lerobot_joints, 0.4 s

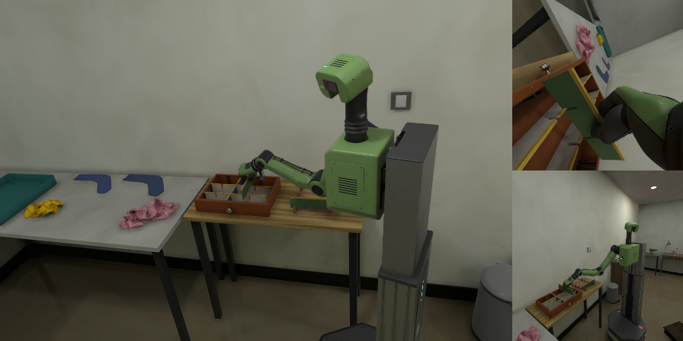R joints 32 14 74 -55 -27, 693 -327 128, 24 -48 -84, 96 27 11, 0, tips 15 39 124, 25 53 125, 6 54 125, -10 38 61. Torso joints 716. Base. Camera -280 1009 1068, 50 -72 -48, -85 -51 -12
{"j1.pos": 32.1, "j2.pos": 13.5, "j3.pos": 74.3, "j4.pos": -55.3, "j5.pos": -26.9, "grip.pos": 0, "thumb_x.pos": 14.9, "thumb_y.pos": 38.8, "thumb_z.pos": 123.7, "index_x.pos": 24.6, "index_y.pos": 53.1, "index_z.pos": 124.9, "middle_x.pos": 6.4, "middle_y.pos": 54.0, "middle_z.pos": 124.7, "ring_x.pos": -10.1, "ring_y.pos": 38.3, "ring_z.pos": 61.3, "t1.pos": 715.7, "forward.pos": 0.0, "left.pos": 0.0, "turn_left.pos": 0.0}

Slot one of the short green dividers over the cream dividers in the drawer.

{"j1.pos": 31.3, "j2.pos": 14.7, "j3.pos": 75.1, "j4.pos": -55.6, "j5.pos": -26.1, "grip.pos": 0, "thumb_x.pos": 16.9, "thumb_y.pos": 56.9, "thumb_z.pos": 116.7, "index_x.pos": 21.8, "index_y.pos": 43.7, "index_z.pos": 121.1, "middle_x.pos": 5.6, "middle_y.pos": 45.5, "middle_z.pos": 120.4, "ring_x.pos": -10.1, "ring_y.pos": 38.3, "ring_z.pos": 61.4, "t1.pos": 715.7, "forward.pos": 0.0, "left.pos": 0.0, "turn_left.pos": 0.0}
